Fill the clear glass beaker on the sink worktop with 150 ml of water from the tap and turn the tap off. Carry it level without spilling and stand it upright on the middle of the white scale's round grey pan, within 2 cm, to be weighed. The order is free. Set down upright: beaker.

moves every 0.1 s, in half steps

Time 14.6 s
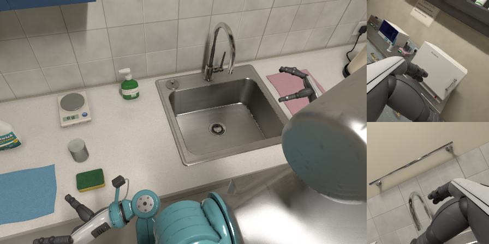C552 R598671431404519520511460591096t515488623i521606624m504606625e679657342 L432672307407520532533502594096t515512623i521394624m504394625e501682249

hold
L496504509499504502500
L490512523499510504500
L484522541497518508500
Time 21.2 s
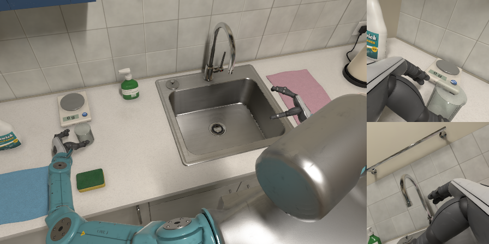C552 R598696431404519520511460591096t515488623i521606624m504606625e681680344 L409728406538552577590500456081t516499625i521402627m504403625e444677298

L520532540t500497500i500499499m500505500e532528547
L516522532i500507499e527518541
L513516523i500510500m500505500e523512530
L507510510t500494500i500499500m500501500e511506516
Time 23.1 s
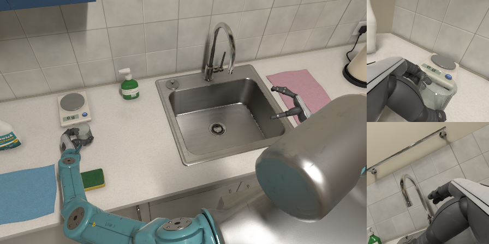C552 R598696431404519520511460591096t515488623i521606624m504606625e681680344 L412733413538552577590500456055t515487624i521417625m504417625e450682308

L499480502t501480497i500513499m500509499
L499464502
L499452502
L500450500
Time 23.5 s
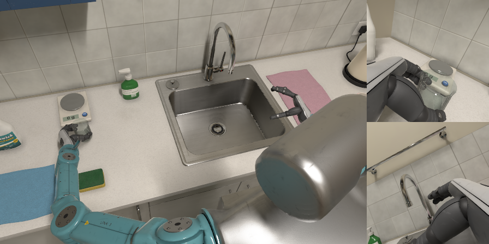C552 R598696431404519520511460591096t515488623i521606624m504606625e681680344 L412725413537552577590500456055t515487624i521418626m504417625e445676305

L501460498
L500474497
hold
L500496500
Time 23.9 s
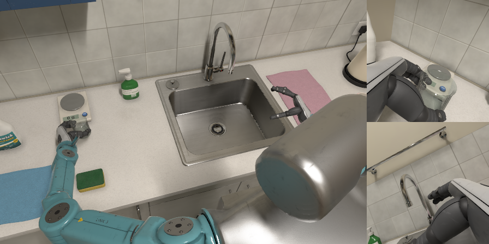C552 R598696431404519520511460591096t515488623i521606624m504606625e681680344 L412720413538552577590500456055t515487624i521418626m504417625e441669303

hold
hold
R499502512497500500500t500501500i500499500m500499500 L515498504500506500500
R496504525496502499500t500505501i500497501m500498500 L531494511500512500500
R491504541493504500500t500501500i500499500 L554490521500518500500
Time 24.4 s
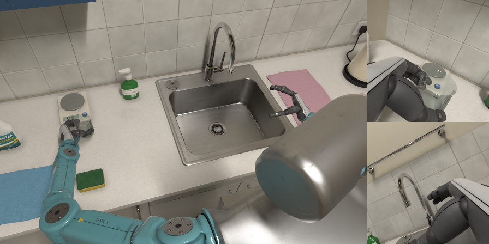C552 R597697434404520520512462592096t515491624i521604625m504605625e680680346 L417720414542552575587500451055t515487624i521418626m504417625e441669303

R488504551488506499500t500507501i500495501 L572484527500524500500
R488506559488506499500t500515503i500489503m500496501 L587484528500530500500
R489506560488506499500t500506500i500494500m500495500 L594484532500532500500
R488506561487506497500 L597484534500532500500
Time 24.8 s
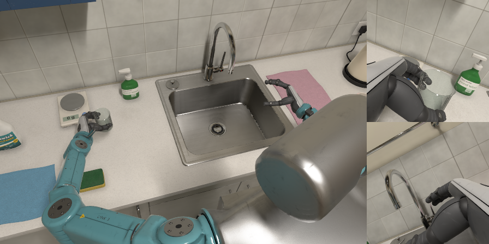C552 R594698447405522522515470594082t515501625i521595626m504601626e675681354 L436716420557552564575500434055t515487624i521418626m504417625e442669306

R488506561487506497500t500499499m500495500 L599486535500532500500
R488506561490506497500t500502500i500497500m500495500 L600490534500530500500e516504535
R488506561490506497500t500505500i500495500m500493500 L599492535501530498500e520502540
R488506561487506497500i500495500 L600494534500528500500e523506543
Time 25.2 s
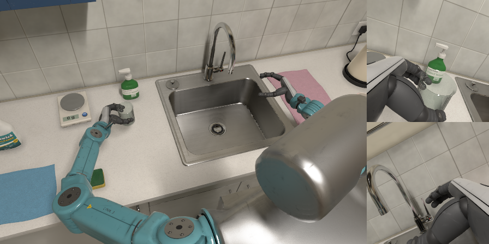C552 R592700460406525524518478596075t515503624i521591625m504594625e668678364 L457714427570552550558500419055t515487624i521418626m504417625e445670314

R487508560487506497500t500504500i500496500m500495500 L600496534500528500500e529508545
R488506561488506499500t500504500i500495500m500495500 L599498532500526500500
R487506560488506499500t500505500i500495500m500495500 L597500534500524500500
R488506559488506499500t500505500i500495500m500495500 L591502532500522500500
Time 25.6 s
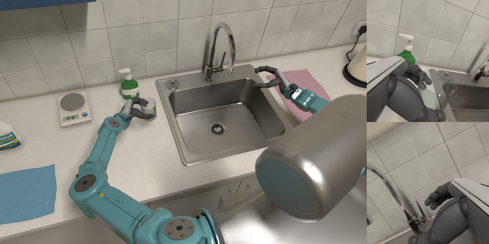C552 R589701473407528525522487597064t515508624i521586625m504588625e660672375 L479714434577552536542500409055t515487624i521418626m504417625e452671323

R490506553490506497500t500504500i500495500m500495500 L579504528500518500500
R492504540492506497500t500503500i500497500m500495500 L558502519500512500500
R495502526494504498500t500507500i500496500m500498500 L536500512500508500500
R497500513t500501500i500499500m500498500 L516500505
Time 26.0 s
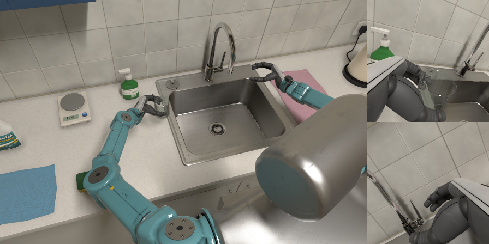C552 R588702480408531526525491597053t515513624i521581625m504583626e652668382 L490715437580552529534500406055t515487624i521418626m504417625e459673330

L506500502
Ri500501500
R500500500 Lt502480497
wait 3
L500498500
hold
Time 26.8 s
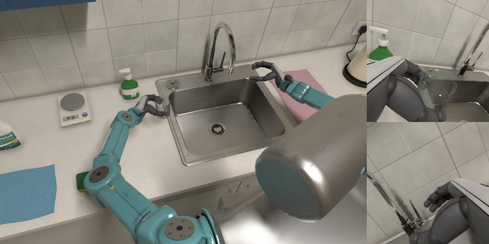C552 R588702481409531526525491597055t515512624i521581625m504582626e652667382 L490715437580552529535500406055t516487624i521418626m504417625e459673331

Re507504500 Le492500501
R500498500
Re512510501 Le487504500
Re513510500 Le486506499
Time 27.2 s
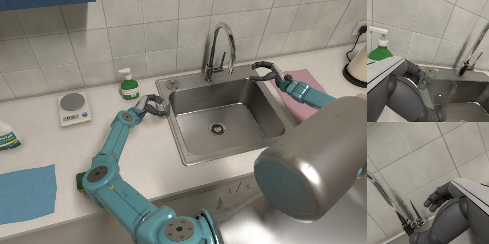C552 R587702481409531526525492597055t515512624i521581625m504582626e653668382 L490715438580552529535500406055t516487624i521418626m504418625e457673331

Re514514501 L498500499500502500500e484508498
Re514512501 L500496500e484506501
Re514514501 Le483506499
Re514514501 Le481506498
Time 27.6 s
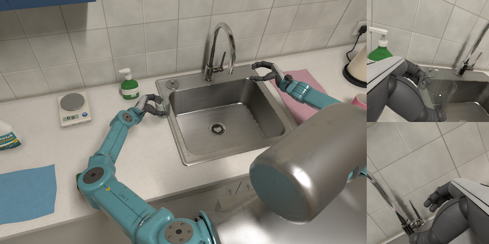C552 R588702481409531526525492596055t515512624i521581625m504582626e656671383 L490715437580552529534500406055t516487624i521418626m504418625e454675330

R500498500e516514502 Le480506500
Re516516502 Le480506500
Re516516502 Le480506500
Re516516502 Le480506500
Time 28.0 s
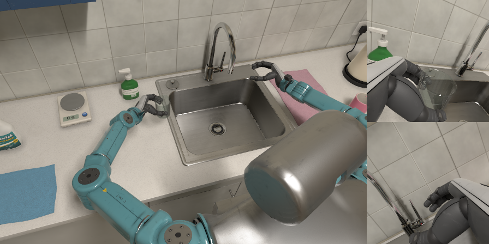C552 R588701481409531526525491596055t515512624i521581625m504582626e659675383 L490715437580552529534500406055t516487624i521418626m504418625e450676330

Re518518503 Le482506501
Re516518505 Le480506503
Re516518505 Le480506503
Re516516505 L499498502e482508501
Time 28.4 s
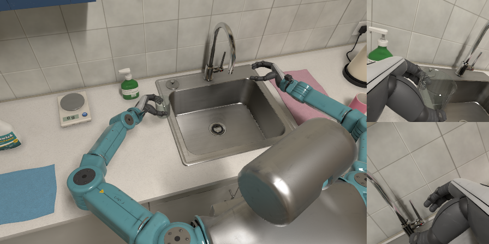C552 R588702481409531526525492596055t515512624i521581625m504582626e662679384 L490715437580552529534500406055t516487624i521418626m504418625e445678331

Re515516504 Le483508502
Re514514505 L500498500e484506501
Re514514505 Le484506501
Re514516505 Le484508501
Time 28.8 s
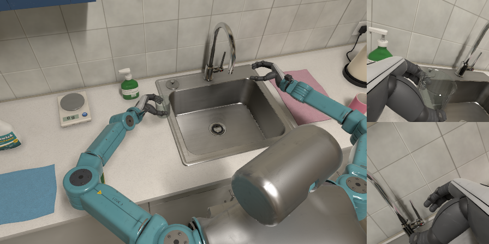C552 R588701481409531526525491596055t515512624i521581625m504582626e665682385 L490714437580552529534500406055t516487624i521418626m504418625e442679331

R500498500e512516504 Le486510502
Re512514504 Le487510500
Re509514504 Le487510500
Re509516504 Le489512501
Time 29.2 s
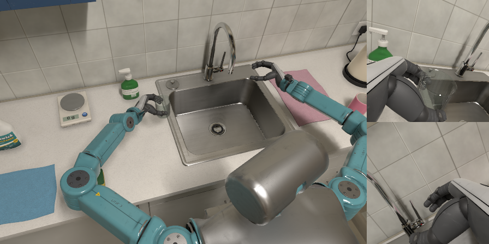C552 R588701481409531526525492596055t515512624i521581625m504582626e668686386 L490714437580552529534500406055t516487624i521418626m504418625e439681331

Re509516504 Le489512501
Re509518504 Le489514501
R500500497e508518503 Le490516500
Re508518503 Le492516501
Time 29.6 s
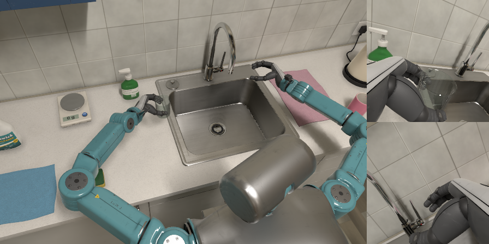C552 R588701481409531526525492596055t515512624i521581625m504582626e669689387 L490714437580552529534500406055t516487624i521418626m504418625e437684332

R500500500e506520505 Le492518501
Re505524506 Le492522501
Re505526504 Le492522501
Re505522504 Le492520501
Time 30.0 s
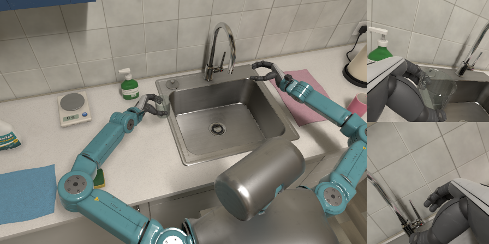C552 R588702481409531526525492596055t515512624i521581625m504582626e670694388 L490715437580552529534500406055t516487624i521418626m504418625e435688332

Re504526505 Le492522501
Re504532505 Le492524501
Re504528505 Lt500480497i499513498m501508498e493522502
R501500498e502528507 L500498500e493524502
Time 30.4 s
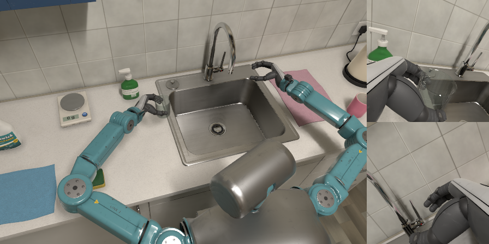C552 R588701481409531526525492596055t515512624i521581625m504582626e671700389 L490714437580552529534500406055t516487624i521418625m504418625e434692332

Re502532507 L500502500e492528504
Re501530508 Le493524502
Re500524507 Le495520504
Re501522506 Le496518502
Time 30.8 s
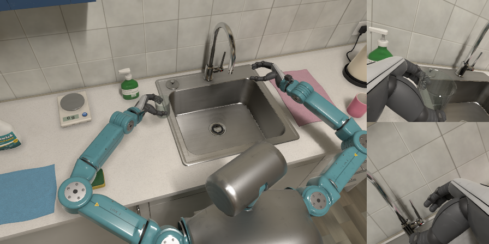C552 R588702481409531526525492596055t515512624i521581625m504582626e672706391 L490715437580552529534500406055t515488624i521418625m505418625e432698333

Re501518506 Le495514504
hold
R499502502e499516504 L499502502e498514503
Re498516506 Le499516502
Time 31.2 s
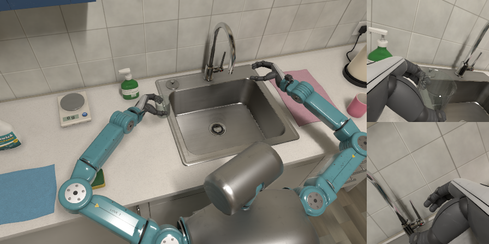C552 R588701480408530526525491596055t515512624i521581625m504582626e672709391 L490714437580552529534500406055t515488624i521418625m505418625e432700333

R499508502 L499506502
Re500508503 Le499506502
hold
hold
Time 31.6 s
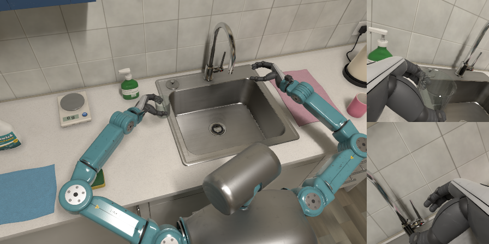C552 R588702480408531526525492597055t515512624i521581625m504582626e671711392 L490715437580552529534500406055t515488624i521418625m505418625e431702334

hold
hold
hold
hold
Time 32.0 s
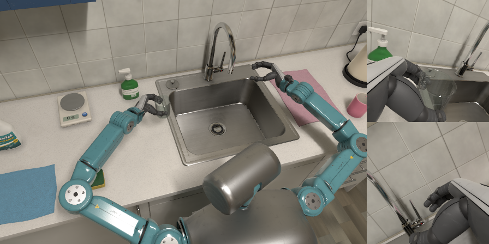C552 R588702481408531526525492597055t515512624i521581625m504582626e671711392 L490715437580552529534500406055t515488624i521418625m505418625e431702334

R500500500 E496488
E488463
E477429
E467399
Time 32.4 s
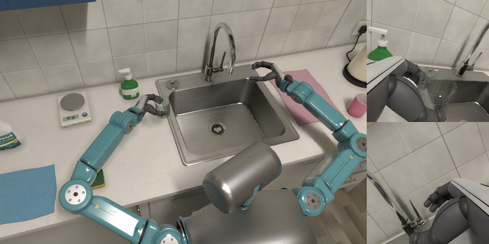C552 R588702481408531526525492597055t515512624i521581625m504582626e671711392 L490715437580552529534500406055t515488624i521418625m505418625e431702334

E461381
E460379
E465393
Lt502479497m500508499 E474423
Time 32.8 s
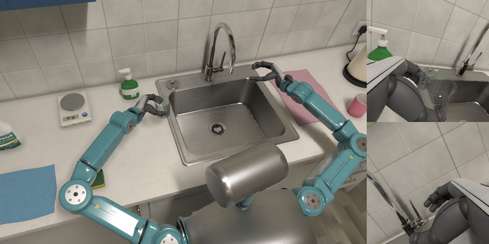C552 R587702481408531526525492597055t515512624i521581625m504582626e671711392 L490715437580552529534500406055t515488624i521418625m505418625e431702334

hold
hold
hold
hold
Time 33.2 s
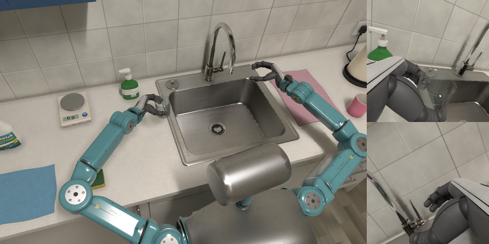C552 R587702481408531526525492597055t515512624i521581625m504582626e671711392 L490715437580552529534500406055t516488624i521418625m504418625e431702334

hold
hold
hold
R497502512499502502500t500501500i500499500m500499500 L515502506
R494506526499504502500t500503500i500498500m500497500 L533504516
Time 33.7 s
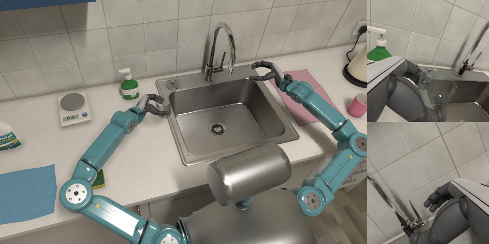C552 R587702482409530527526492596054t515512624i521581625m504581626e671711393 L492715438580552529534500406055t516488624i521418625m504418625e432702334

R489510543498506504500t500505500i500497500m500498500 L554508526
R485512557498508506500t500502500i500498500m500498500 L571508533500502500500
R481514568498508506500t500504500i500497500m500498500 L585510539
R480516574497510507500t500512498i500492499m500494499 L593514542500504500500e551472564
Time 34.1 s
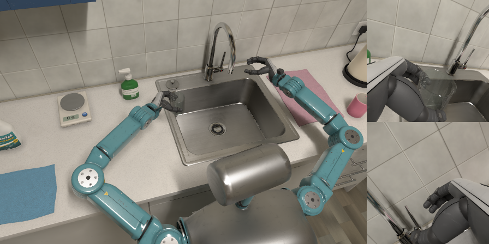C552 R584705495409527531531495595046t515517624i521577625m504578626e664711399 L507717446581552527532500405055t516488624i521418625m504418625e438698345

R477518573499512508500t500503500i500496500m500496500 L597514544e558474565
R473516567499512508500t500508499i500494499m500496499 L595514543501502498500e564478565
R467516560498510506500t500499501i500499500m500499500 L590520543501502498500e566486561
R464516552498508506500t500503500i500498500m500498500 L587524542500502500500
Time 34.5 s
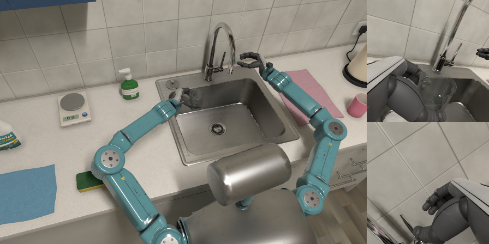C552 R577708508410524537537498593035t515523624i521572625m504574625e653712408 L527721455582552525530500404055t516488624i521418625m504418625e451693358

R461516542498508506500t501510498i500493499m500495499 L585526539500502500500
R460512533500508504500t500501500i500499500m500497500e452506522 L582528538502502501500
R469508524500506504500t500502500i500499500m500499500 L578532536502502501500
R478508517499504502500t499495501i500503501m500500501 L576536536500502500500
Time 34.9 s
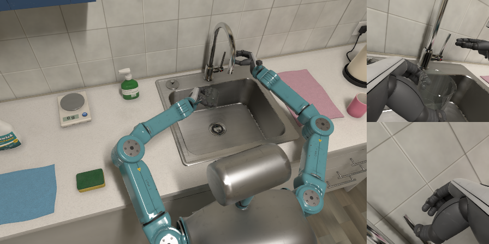C552 R570710515411521540541500591028t516527624i521569625m504571625e643713413 L545728463582552523527500404055t516488624i521418625m504418625e465696370

R490506509i500501501 L573538534501502498500e565528542
L563534530501502498500
R500498500 L547526522500502500500
L531518515
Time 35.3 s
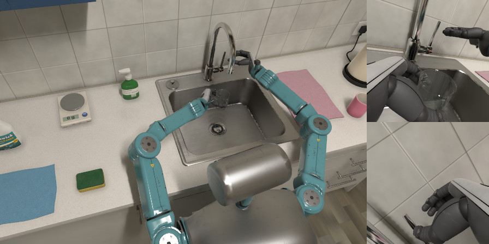C552 R569711516411521541542500591031t515524624i521570626m504571625e641713414 L557734468583552522526500403055t516488624i521418625m504418625e477701377

L513508510
hold
hold
hold
R487504505i500499500
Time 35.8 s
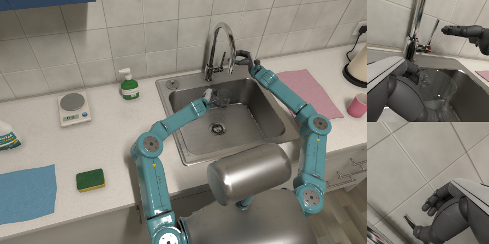C552 R569711516411521541542500591031t515524624i521570626m504571625e641713414 L558735469583552522526500403055t516488624i521418625m504418625e479702378

R474506511t500502500i500497500m500497500
R466508514t500503500m500499500
R468506515t501510498i500493498m500497499
R471504514t500503500i500498500m500496500
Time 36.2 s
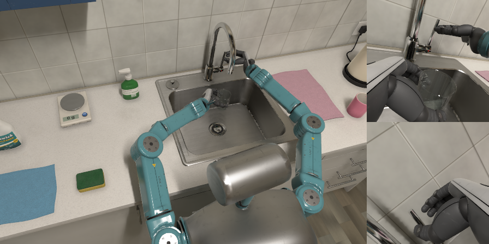C552 R563712518411521541542500591024t516528624i521566625m504569625e634714416 L558735469583552522526500403055t516488624i521418625m504418625e479702378

R476504512t500505499i500495499m500497499
Rt499497501i500501501m500499500
R497500503t500502500i500498500m500499500
Rt501510497i500494498m500496499
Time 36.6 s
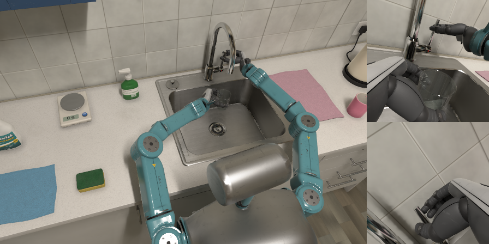C552 R560713520411521541542500591020t515530624i521564625m504566625e630714417 L558735469583552522526500403055t516488624i521418625m504418625e479702378

Rt500500501i500498500m500498500
Rt499496502i500498501m500496501
Rt499495501i500499501
Ri500496500m500496500
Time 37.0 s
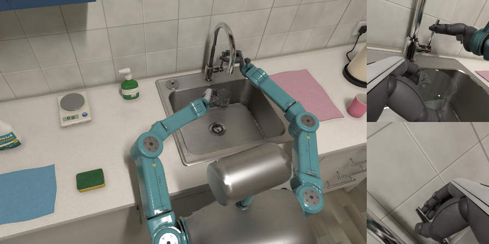C552 R560713520411521541542500591016t515530625i521560625m504561626e630714417 L558735469583552522526500403055t516488624i521418625m504418625e479702378

Rt500499500i500495500m500495500
Ri500495500m500495500
Ri500495500m500495500
Ri500495500m500495500
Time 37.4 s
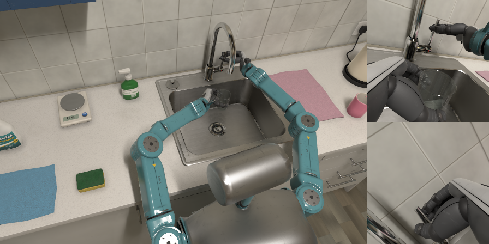C552 R560713520411521541542500591011t515529624i521554625m504556626e630714417 L558735469583552522526500403055t516488624i521418625m504418625e479702378

Rt500502500i500497500
Rt501508498i500496498m500498498
Rt502517495i499491495m500496497
Rt502523492i499486493m500493496
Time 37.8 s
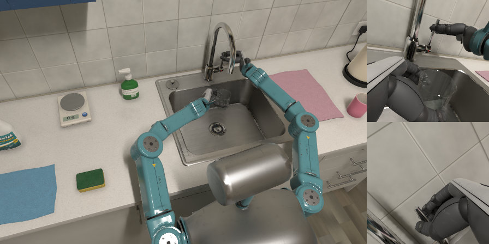C552 R560713520411521541542500591003t516534623i521551625m504554625e630714417 L558735469583552522526500403055t516488624i521418625m504418625e479702378

Rt502522492i499486493m500492496
Ri498485493m500491496 Lt500479497
hold
Rm501491496
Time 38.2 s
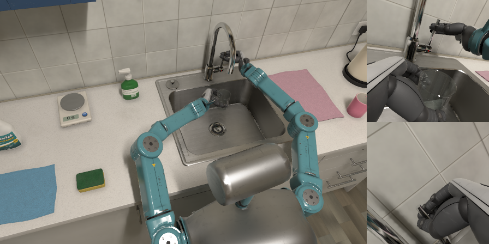C552 R559713520411521541542500591000t515539622i521550624m503552625e629714417 L558735469583552522526500403055t515488624i521418625m504418625e479702378

Ri498485493
hold
R513502495
R514502486
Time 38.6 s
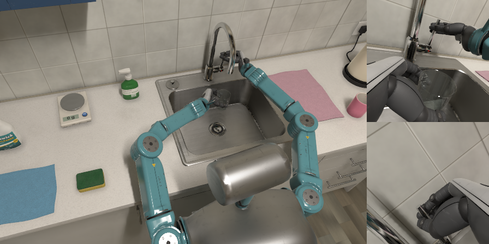C552 R559713520411521541542500591000t516538623i524548624m504551625e629714417 L558735469583552522526500403055t515487624i521418625m504418625e479702378

R516502483
R517502481
R515502485
Ri496489495m501491494
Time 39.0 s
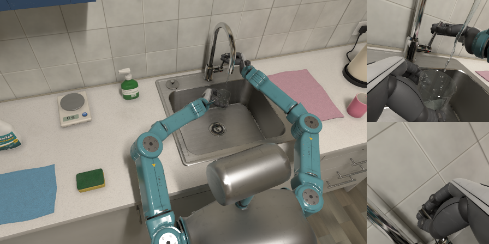C552 R559713516411521541542500591000t515539622i524546623m504552625e634715416 L558735469583552522526500403055t515487624i521418625m504418625e479702378

hold
hold
Rt504519493i498486494m500488494
hold
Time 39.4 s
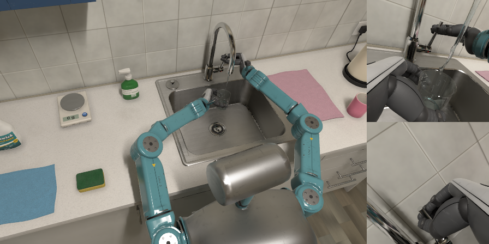C552 R559713516411521541542500591000t514539622i521548624m505552625e634715416 L558735469583552522526500403055t515487624i521418625m504418625e479702378

Lt502479497i500512499
hold
Rt505521492
hold
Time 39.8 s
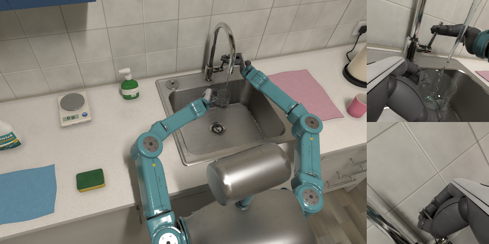C552 R560713516411521541542500591000t514538623i519548624m504551625e634715416 L558735469583552522526500403055t515487624i521418625m504418625e479702378

hold
hold
hold
hold
